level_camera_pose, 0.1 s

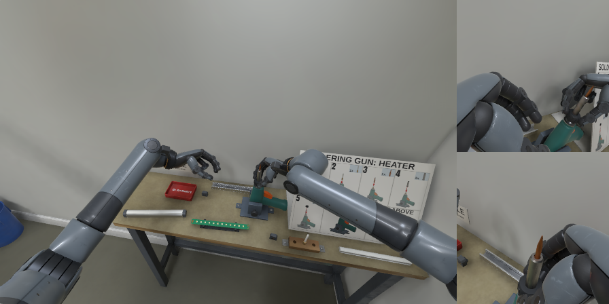R 110 540 501, -46 89 -4, -9 0 100, 23, tips 17 27 123, 25 67 125, 6 66 124, -14 43 56. L -54 499 501, 75 54 -37, -45 1 -89, 27, tips 17 -25 123, 25 -68 125, 6 -68 124, -13 -41 67. Base. Camera 708, 0 63 78, 100 0 0
R527635375454589496491500600023t500500500i500500500m500500500r500500500 L486625375575554463455501411027t500500500i500500500m500500500r500500500 B500500500

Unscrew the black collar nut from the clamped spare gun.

R527635375454589497493500600022t500499500i500500499m500501500r500499500 Lt500499500r500500501
